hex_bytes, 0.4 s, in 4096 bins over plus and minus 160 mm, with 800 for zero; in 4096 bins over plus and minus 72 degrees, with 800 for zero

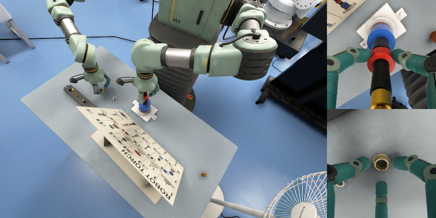R -246 706 434, 0 100 0, -2 0 100, 38, tips 0 -27 146, 23 14 147, -24 14 146. L -11 582 334, 0 100 0, -67 0 74, 32, tips 0 24 146, 21 -13 146, -20 -11 146. Base. Camera 744, 11 90 42, 99 -12 0

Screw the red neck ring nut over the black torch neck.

800800800800800800BB080080080080080080080080080080A7F8803805802DA3E1E800800800800800800800800800800800800
